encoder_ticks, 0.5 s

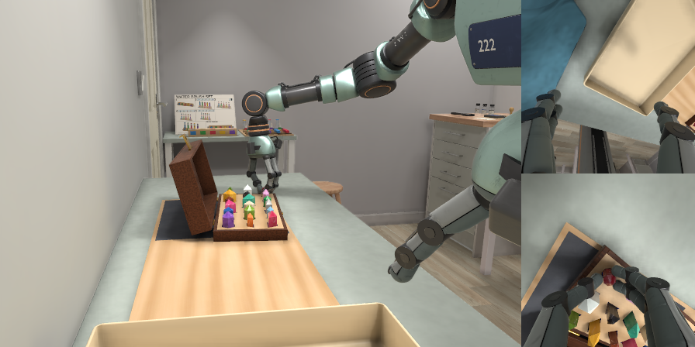R joints -3 63 70 69 -85 -146, 360 -621 57, -8 10 -99, -60 79 13, 12, tips 0 -16 145, 12 13 147, -12 14 146. L joints 0 47 130 68 -107 156, 363 281 189, 0 -26 -97, 50 -84 22, 126, tips 0 75 145, 12 -74 147, -12 -74 147. Torso joints 763. Base. Camera 566 505 348, -17 -96 -21, -99 17 0
2017,2765,2848,2835,1084,391,12,0,-16,145,12,13,147,-12,14,146,2049,2588,3524,2824,828,3827,126,0,75,145,12,-74,147,-12,-74,147,763,0,0,2048

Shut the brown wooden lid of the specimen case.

2193,2705,2793,2722,962,368,80,0,-51,146,12,49,147,-12,50,146,2050,2585,3522,2822,826,3826,126,0,75,145,12,-74,147,-12,-74,147,763,0,0,2048
